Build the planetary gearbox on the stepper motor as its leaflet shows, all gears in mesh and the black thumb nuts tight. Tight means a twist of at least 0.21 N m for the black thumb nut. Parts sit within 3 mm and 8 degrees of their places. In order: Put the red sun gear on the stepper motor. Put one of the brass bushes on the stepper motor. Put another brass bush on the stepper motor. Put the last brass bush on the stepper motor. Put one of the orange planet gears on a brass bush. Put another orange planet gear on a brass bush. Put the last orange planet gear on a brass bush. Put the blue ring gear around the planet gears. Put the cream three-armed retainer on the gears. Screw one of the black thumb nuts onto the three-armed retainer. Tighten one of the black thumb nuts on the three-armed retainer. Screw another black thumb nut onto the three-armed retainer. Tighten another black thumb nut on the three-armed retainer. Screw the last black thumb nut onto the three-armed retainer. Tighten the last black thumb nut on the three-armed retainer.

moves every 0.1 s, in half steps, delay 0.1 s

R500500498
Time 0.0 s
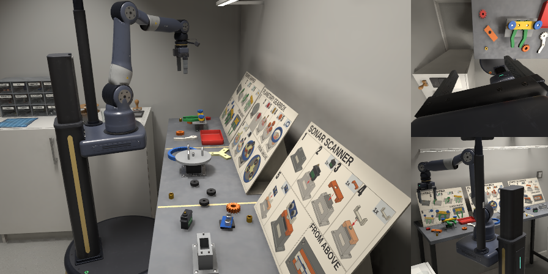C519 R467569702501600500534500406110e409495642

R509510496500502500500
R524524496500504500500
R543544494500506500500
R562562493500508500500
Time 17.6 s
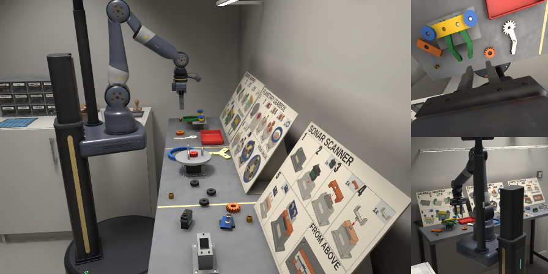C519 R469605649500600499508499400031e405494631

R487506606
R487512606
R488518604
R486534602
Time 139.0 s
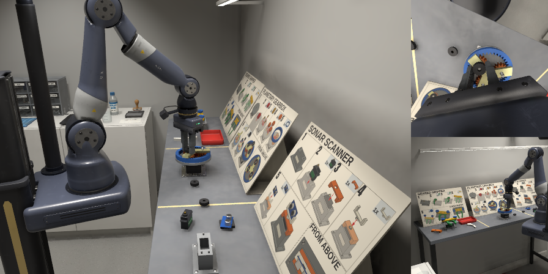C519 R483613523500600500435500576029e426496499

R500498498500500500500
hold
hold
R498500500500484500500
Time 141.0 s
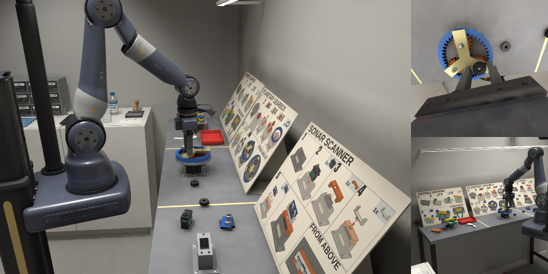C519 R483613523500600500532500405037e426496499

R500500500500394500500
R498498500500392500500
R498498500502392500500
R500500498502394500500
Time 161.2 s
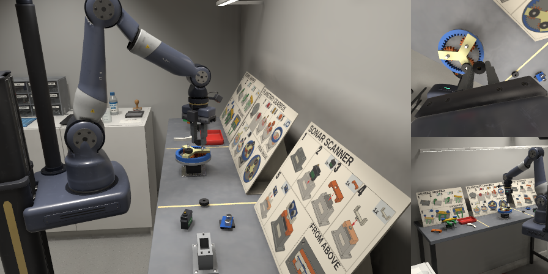C519 R492604519500600500583500444029e427496498

R505500522500464500500
R505502522500464500500
R505504520500464500500
R505504520502464499500
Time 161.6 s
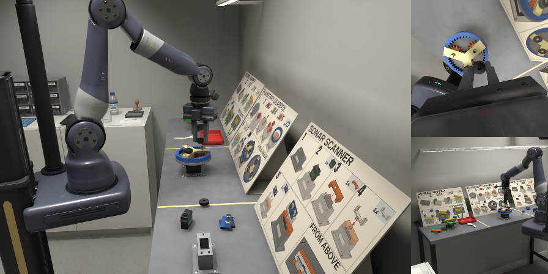C519 R494604524500600500595500469029e429497500

R505506520502464499500
R505512520500472500500
R505518520500480500500
R501516511500490500500
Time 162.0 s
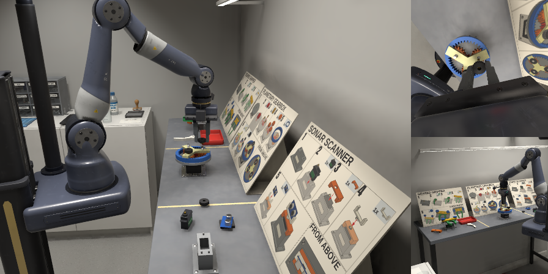C519 R495606529500600500600500494029e432498502

R500510502
hold
R499502498
hold
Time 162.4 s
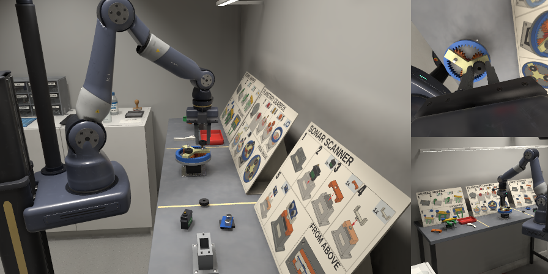C519 R495609531500600500600500498029e434499503

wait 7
R500500500
hold
R498502500
R498506500
R498510500
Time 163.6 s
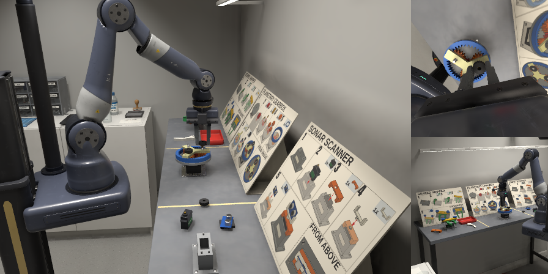C519 R495609531500600500600500498029e434499504

R499512498
R500512498
R500508498
hold
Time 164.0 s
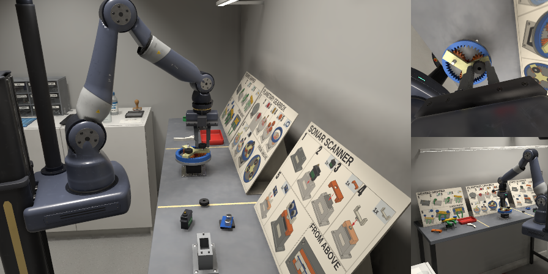C519 R495612531500600500600500498029e435499504

hold
R500504500500524500500
R500504500500550500500
R500504500500576500500
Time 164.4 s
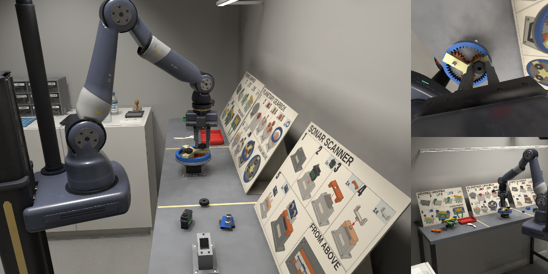C519 R495612531500600500599500486029e435500504

R500504500500596500500
R500504500498606500500
R500504500498604500500
R500504500498604500500
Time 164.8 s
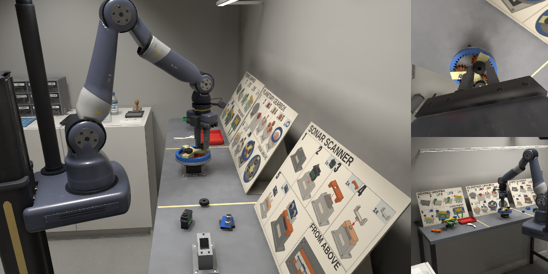C519 R495612531500600500567500426029e435500504

R500504500498608500500
R500504500498608500500
R500504500498608500500
R500504500498608500500
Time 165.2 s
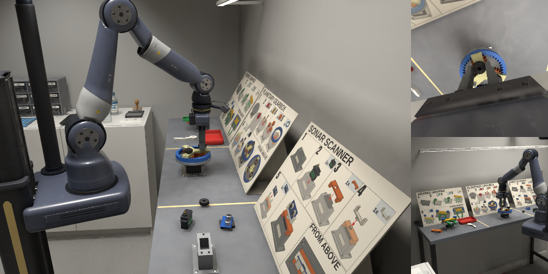C519 R495612531500600500495500400029e435500504

R500504500498606500500
R500504498498608500500
R500504498498606500500
R500504498498606500500
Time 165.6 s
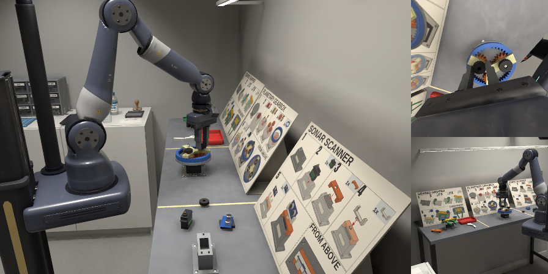C519 R495612531500600501426500433029e435500504

R500504498498606501500
R500504498498606501500
R500504498498606500500
R500504498498606500500
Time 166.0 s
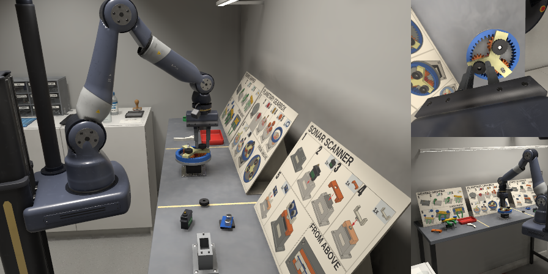C519 R495612531500600500400500504029e436500504

R500504498500604500500
R500504498500586500500
R500504498498564500500
R500502498498536500500
